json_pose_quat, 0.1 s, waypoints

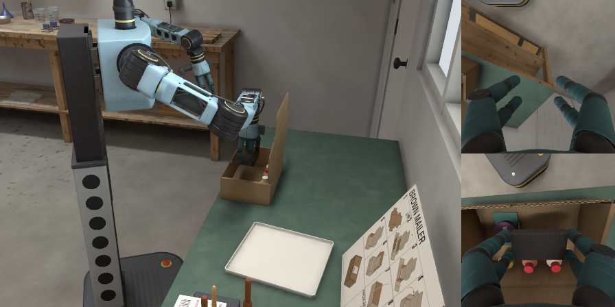R 441 -86 859, -1 -1 -100, 54 84 -1, 79, tips 18 -46 131, 19 49 131, -19 50 131, -19 -46 131. L 373 289 982, 27 -2 -96, 1 100 -2, 52, tips 19 34 131, 19 -34 131, -19 -34 131, -19 34 131. Base. Camera -3 -1480 1619, 23 86 -46, 97 -26 1
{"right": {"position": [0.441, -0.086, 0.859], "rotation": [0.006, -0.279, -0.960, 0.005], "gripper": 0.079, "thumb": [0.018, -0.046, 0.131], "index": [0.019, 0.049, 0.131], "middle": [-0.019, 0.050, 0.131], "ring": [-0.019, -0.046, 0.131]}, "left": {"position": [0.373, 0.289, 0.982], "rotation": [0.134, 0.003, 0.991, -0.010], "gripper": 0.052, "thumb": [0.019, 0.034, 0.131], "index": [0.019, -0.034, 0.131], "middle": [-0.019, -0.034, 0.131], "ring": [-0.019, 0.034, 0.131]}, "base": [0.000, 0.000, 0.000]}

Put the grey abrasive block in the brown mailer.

{"right": {"position": [0.447, -0.076, 0.797], "rotation": [0.001, -0.292, -0.956, 0.000], "gripper": 0.065, "thumb": [0.018, -0.034, 0.131], "index": [0.019, 0.030, 0.131], "middle": [-0.019, 0.031, 0.131], "ring": [-0.019, -0.028, 0.131]}, "left": {"position": [0.372, 0.289, 0.982], "rotation": [0.134, 0.004, 0.991, -0.010], "gripper": 0.053, "thumb": [0.019, 0.035, 0.131], "index": [0.019, -0.035, 0.131], "middle": [-0.019, -0.035, 0.131]}, "base": [0.000, -0.001, 0.001]}
